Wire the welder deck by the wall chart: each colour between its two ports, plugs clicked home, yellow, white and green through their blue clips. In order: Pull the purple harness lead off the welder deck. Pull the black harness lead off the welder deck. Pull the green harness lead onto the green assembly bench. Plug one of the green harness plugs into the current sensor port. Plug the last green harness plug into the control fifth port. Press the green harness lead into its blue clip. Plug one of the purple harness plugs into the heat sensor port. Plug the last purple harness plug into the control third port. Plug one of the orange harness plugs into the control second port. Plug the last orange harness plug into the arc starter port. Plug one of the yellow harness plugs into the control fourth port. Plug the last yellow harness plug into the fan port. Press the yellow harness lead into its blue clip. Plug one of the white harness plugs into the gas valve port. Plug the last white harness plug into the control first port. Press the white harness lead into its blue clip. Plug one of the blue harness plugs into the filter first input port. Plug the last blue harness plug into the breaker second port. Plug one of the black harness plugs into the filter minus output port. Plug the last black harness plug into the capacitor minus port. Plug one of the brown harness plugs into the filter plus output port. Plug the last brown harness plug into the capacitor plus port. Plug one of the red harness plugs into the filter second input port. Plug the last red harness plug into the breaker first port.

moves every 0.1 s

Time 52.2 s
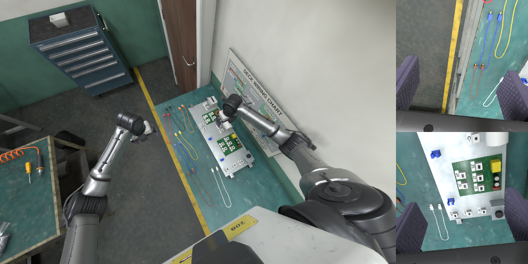C568 R539679340500600500589500546094e602634288 L432661308500600500589500545094e405624231 E473569

R500500500500500500466
R487498491501500501500 L492495487
R467494478503500501500 L481488466
R450492466504500502500 L470483449
R446490464505500502500 L469481444e461487450
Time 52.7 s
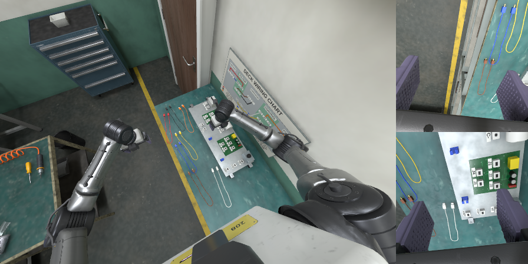C569 R525676331498600504589500545073e597637287 L424656293500600500589500546094e398624220 E473569

R448490465505500502500 L470481446e459478449
R447490465504500503500 L469481446e463476448
R448490465504500503500 L469482445
R448490466504500502500 L470481445
R448490465505500502500 L470481446
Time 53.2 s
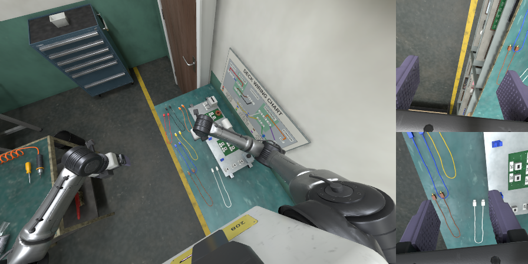C568 R498671313494599512589500545060e578645283 L409646265500600500589500545094e380612192 E473569

R448490465505500503500 L469481446
R448490465504500503500 L469481445
R448490466504500502500 L469481446
R448490466505500502500 L470481446
R448490465505500503500 L470481446
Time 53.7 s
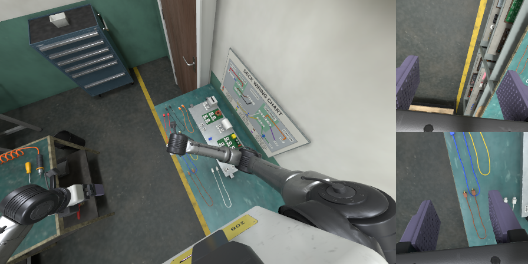C568 R471666294490597521589500545060e555649276 L393636237500600500589500545094e373588161 E473569

R461492473 L469481446
R482496487501499501500 L469481447
L478485460
L489492480
hold
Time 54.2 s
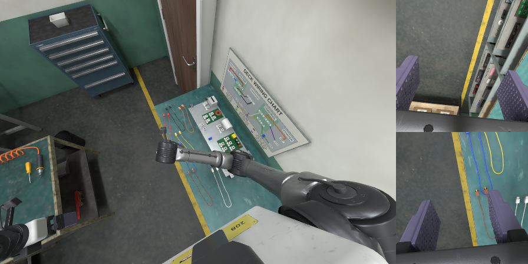C569 R464664289488597523589500546060e546649273 L383629218500600500589500545094e377549143 E473569

hold
hold
B502500496
B509500485
B518500470
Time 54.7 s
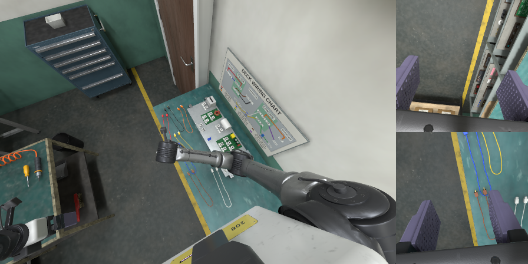C569 R464664289488597523589500546060e546649273 L383629217500600500589500545094e377549144 E473569

B527501455
B534502443
B541503433
B545505427
B546508423
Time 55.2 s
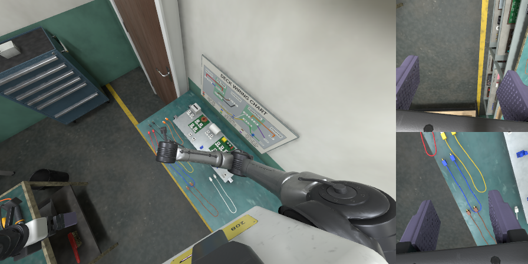C569 R469668290489597523590500543060e549652271 L385633221500600500590500543094e381553141 E473569

B544511424
B541512428
B537513435
B531513445
B523511457
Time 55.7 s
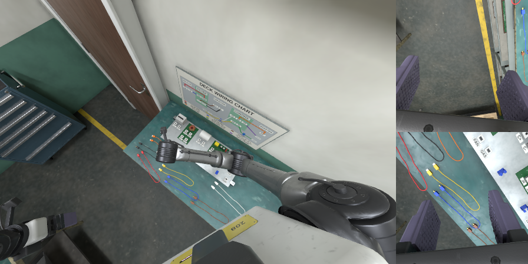C569 R465665289489597523590500543060e547649270 L382630220500600500590500543094e376550143 E473569

B515507472
B507503486
B506503488
B512508475
B522514457
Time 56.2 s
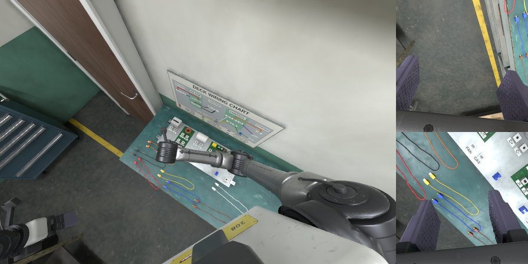C569 R464666285489597523590500544060e545651268 L381632216500600500590500544094e375551139 E473569

B529518445
B529519445
B523517455
B513510473
hold
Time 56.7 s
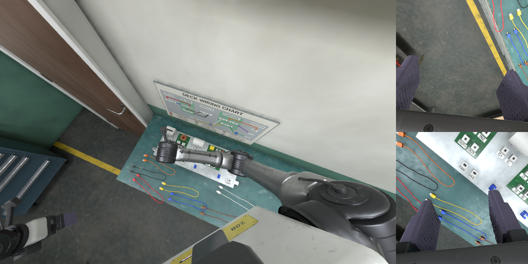C567 R465665292488597523590500544060e547649274 L382630222500600500590500544094e376551147 E473569

B500500499
B500501499
B502502496
B503502494
B504503492
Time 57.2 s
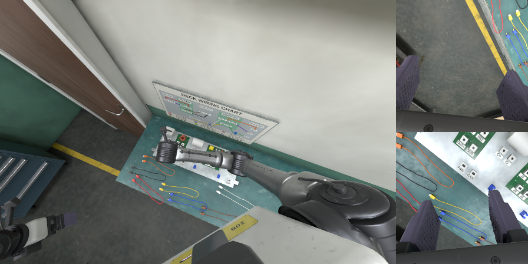C567 R466665292489597523590500544060e547649274 L383630222500600500590500544094e376550147 E473569

B504504491
B505505490
B505505488
B506506487
B506506486
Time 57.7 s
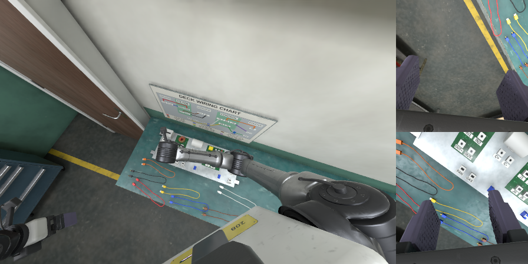C569 R465666286488597523589500545060e547651270 L383632216500600500590500545094e377552142 E473569

B507506485
B507507484
B507508483
B507508483
B508507483
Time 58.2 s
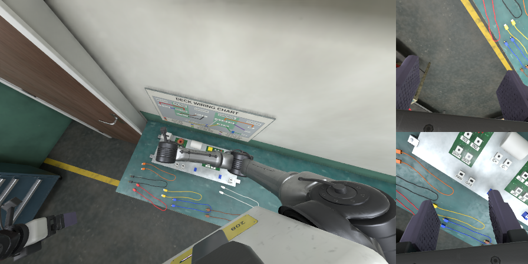C568 R466664288488597523589500546060e548648273 L385629217500600500589500546094e379549143 E473569

B508508482
B507509481
B507509481
B507508482
R500500501 B507508483
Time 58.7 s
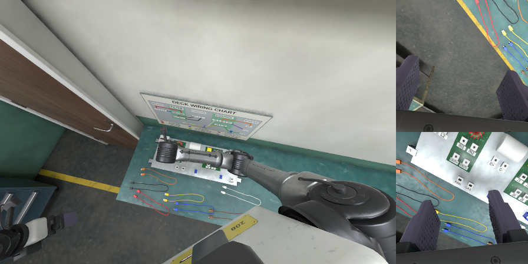C569 R462668287488597523589500545060e544653271 L380634216500600500589500545094e375554141 E473569

B507508483
B507508483
B506508483
B505508484
B505508485
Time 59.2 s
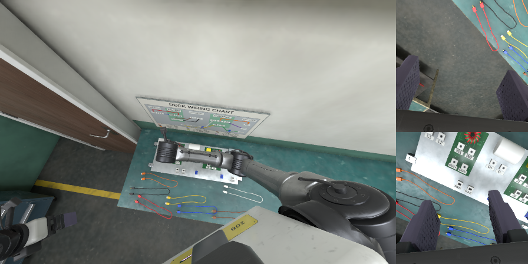C569 R463670285488597523589500545060e545654269 L381635214500600500589500545094e376555139 E473569

B505507486
B505506487
B504506489
B503505490
B503505491
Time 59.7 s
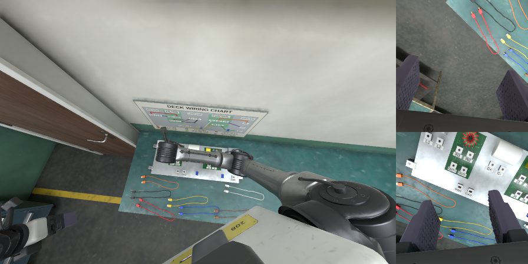C569 R465666288488597523589500546060e547650272 L383631217500600500589500545094e378551142 E473569

B502504492
B502503494
B502502496
B501501497
hold
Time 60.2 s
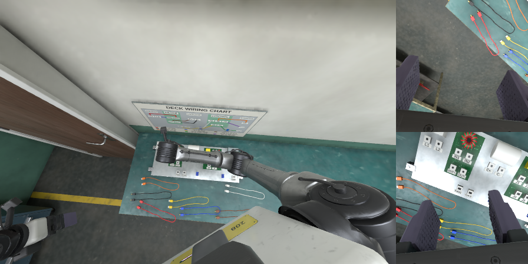C569 R465666288488597523589500546060e547650272 L384631217500600500589500545094e378551142 E473569

hold
hold
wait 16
R500501500 L500501500
R500504500e500504500 L500504500e500504500
R500509500e500509500 L500509500e500509500
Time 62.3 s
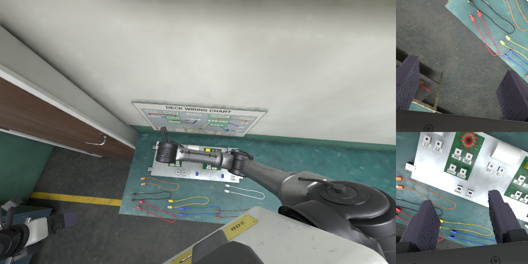C569 R465666288488597523589500546060e547651272 L383631217500600500589500545094e378552142 E473569

R500514500e500515500 L500514500e500515500
R500518500e500519500 L500518500e500519500
R500523500e501522500 L500523500e500522500
R500527500e502523499 L500527500e499525501
R500527500e502523499 L500527500e499525501
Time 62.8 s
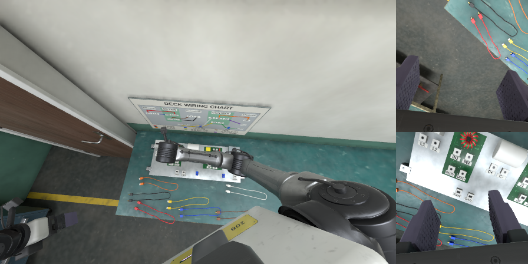C569 R469666286488597523589500546060e551651269 L388632215500600500589500545094e381553140 E473569

R500523500e501522499 L500523500e500523500
R500521500e500521500 L500521500e500521500
R500521500e500521500 L500521500e500521500
R500521500e500522500 L500521500e500520500
R500521500e500522500 L500521500e500521500
